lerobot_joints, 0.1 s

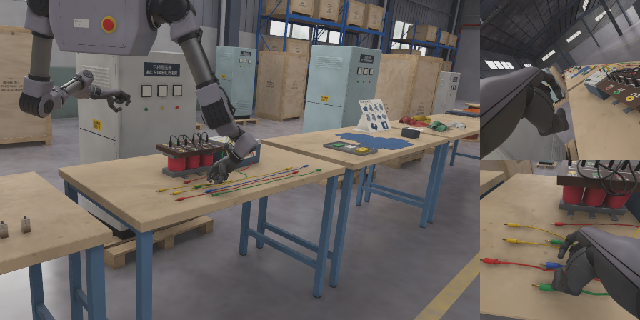R joints -11 26 83 65 -72 -44, 263 -325 37, -44 25 -86, 74 64 -19, 9, tips 15 29 108, 22 64 109, 5 43 74, -11 40 65, -27 38 59. L joints -3 13 113 62 -51 -45, 512 172 285, 43 -43 -80, -61 51 -60, 10, tips 15 -29 108, 22 -64 109, 5 -44 75, -11 -40 66, -27 -37 59. Torso joints 710. Base. Camera -1229 -610 552, 96 12 -26, 14 -99 7
{"right_j1.pos": -11.5, "right_j2.pos": 26.0, "right_j3.pos": 83.2, "right_j4.pos": 65.1, "right_j5.pos": -72.4, "right_j6.pos": -43.6, "right_grip.pos": 10, "right_thumb_x.pos": 15.5, "right_thumb_y.pos": 29.3, "right_thumb_z.pos": 108.1, "right_index_x.pos": 22.4, "right_index_y.pos": 63.6, "right_index_z.pos": 109.2, "right_middle_x.pos": 5.0, "right_middle_y.pos": 43.3, "right_middle_z.pos": 74.3, "right_ring_x.pos": -11.3, "right_ring_y.pos": 39.9, "right_ring_z.pos": 65.5, "right_little_x.pos": -27.1, "right_little_y.pos": 37.7, "right_little_z.pos": 59.2, "left_j1.pos": -2.6, "left_j2.pos": 12.9, "left_j3.pos": 112.5, "left_j4.pos": 62.5, "left_j5.pos": -50.7, "left_j6.pos": -45.0, "left_grip.pos": 10, "left_thumb_x.pos": 15.2, "left_thumb_y.pos": -28.9, "left_thumb_z.pos": 108.0, "left_index_x.pos": 22.4, "left_index_y.pos": -63.8, "left_index_z.pos": 109.1, "left_middle_x.pos": 5.0, "left_middle_y.pos": -43.8, "left_middle_z.pos": 74.5, "left_ring_x.pos": -11.3, "left_ring_y.pos": -39.9, "left_ring_z.pos": 66.4, "left_little_x.pos": -27.0, "left_little_y.pos": -37.4, "left_little_z.pos": 59.3, "t1.pos": 710.4, "forward.pos": 0.0, "left.pos": 0.0, "turn_left.pos": 0.0}

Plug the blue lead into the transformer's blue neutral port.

{"right_j1.pos": -10.0, "right_j2.pos": 24.9, "right_j3.pos": 79.9, "right_j4.pos": 64.3, "right_j5.pos": -71.9, "right_j6.pos": -46.1, "right_grip.pos": 10, "right_thumb_x.pos": 14.8, "right_thumb_y.pos": 29.1, "right_thumb_z.pos": 108.1, "right_index_x.pos": 22.9, "right_index_y.pos": 64.3, "right_index_z.pos": 109.1, "right_middle_x.pos": 5.0, "right_middle_y.pos": 43.2, "right_middle_z.pos": 73.7, "right_ring_x.pos": -11.5, "right_ring_y.pos": 39.9, "right_ring_z.pos": 65.6, "right_little_x.pos": -27.2, "right_little_y.pos": 38.0, "right_little_z.pos": 59.1, "left_j1.pos": -2.6, "left_j2.pos": 12.9, "left_j3.pos": 112.5, "left_j4.pos": 62.6, "left_j5.pos": -50.7, "left_j6.pos": -45.1, "left_grip.pos": 11, "left_thumb_x.pos": 15.1, "left_thumb_y.pos": -29.0, "left_thumb_z.pos": 108.0, "left_index_x.pos": 22.7, "left_index_y.pos": -64.2, "left_index_z.pos": 109.2, "left_middle_x.pos": 5.0, "left_middle_y.pos": -43.7, "left_middle_z.pos": 74.9, "left_ring_x.pos": -11.3, "left_ring_y.pos": -40.2, "left_ring_z.pos": 66.8, "left_little_x.pos": -27.5, "left_little_y.pos": -37.3, "left_little_z.pos": 59.4, "t1.pos": 710.5, "forward.pos": 0.0, "left.pos": 0.0, "turn_left.pos": 0.0}
